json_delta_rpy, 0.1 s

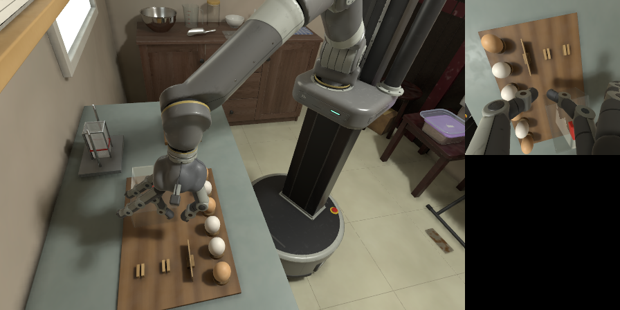R 742 29 122, 15 1 -99, 70 -71 10, 15, tips 0 -20 175, 30 122 159, 0 18 178, -30 123 158. Base. Camera 940 376 676, -54 -50 -67, -73 68 7

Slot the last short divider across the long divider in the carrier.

{"arm": {"position": {"x": 7.2, "y": 19.7, "z": -2.4}, "rotation": {"roll": -1.0, "pitch": 1.1, "yaw": 3.1}}}
